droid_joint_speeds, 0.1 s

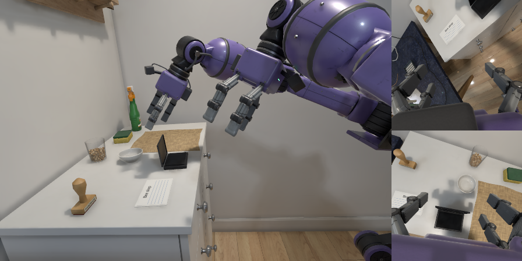R joints 159 48 -90 47 -89 77 29, 926 -86 142, 56 4 -83, 7 -100 0, 126. L joints 157 69 -68 101 -94 107 -144, 694 109 168, 51 9 -85, -37 -87 -32, 128. Torso joints 95. Camera 717 604 318, 10 -95 -29, -99 -8 -8

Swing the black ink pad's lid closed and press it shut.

[0.00, 0.00, 0.00, 0.00, 0.00, 0.00, 0.00, 0.01, 0.00, 0.00, 0.00, 0.00, 0.00, 0.00, 0.00, 0.00, 0.000]
